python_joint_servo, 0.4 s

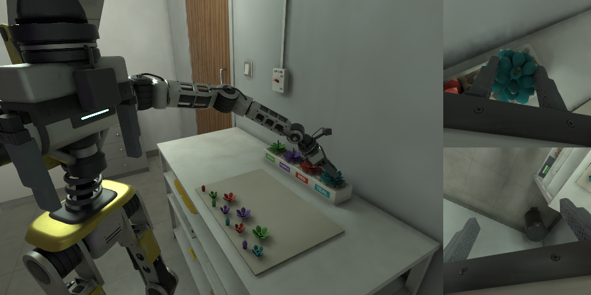R joints 145 48 -114 110 -51 97 -123, 349 -203 450, 0 0 -100, 0 100 0, 110. L joints 76 48 -111 43 -80 17 10, 652 512 109, 70 13 -70, 19 -98 0, 49. Torso joints 469. Base. Camera 583 -373 583, -37 83 -41, 92 38 -5
right.servo_j([2.527, 0.842, -1.983, 1.919, -0.892, 1.692, -2.155])
right.gripper.move(0.110)
left.servo_j([1.331, 0.841, -1.941, 0.756, -1.404, 0.297, 0.175])
left.gripper.move(0.049)
torso.move(0.469)
base.move(0.000, 0.000, 0.000)

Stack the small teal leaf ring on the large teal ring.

left.gripper.move(0.059)
